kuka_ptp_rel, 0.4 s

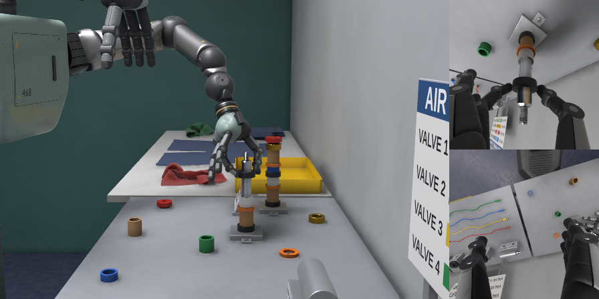R joints -21 147 52 110 -82 53 61, 433 -219 437, 0 0 -100, 0 100 0, 126, tips 0 -75 145, 23 74 147, 0 74 147, -23 74 147. L joints 111 51 -121 113 -38 -1 11, 588 143 168, 37 -43 -82, 77 64 0, 40, tips 0 30 145, 23 -84 142, 0 -27 147, -23 -85 142. Torso joints 705. Base. Camera 800 -1115 445, -20 96 -18, 98 21 0

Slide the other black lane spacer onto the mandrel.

R: PTP_REL {A1 0.02, A2 -0.06, A3 0.02, A4 0.08, A5 0.01, A6 -0.02, A7 0.05}
L: PTP_REL {A1 -5.36, A2 -0.79, A3 -0.86, A4 -1.91, A5 3.81, A6 -2.87, A7 -3.12}
L: GRIP(24.6)
L: SET_index({index_x 0.0, index_y -1.1, index_z -0.6})
L: SET_ring({ring_x 0.0, ring_y -1.3, ring_z -1.0})
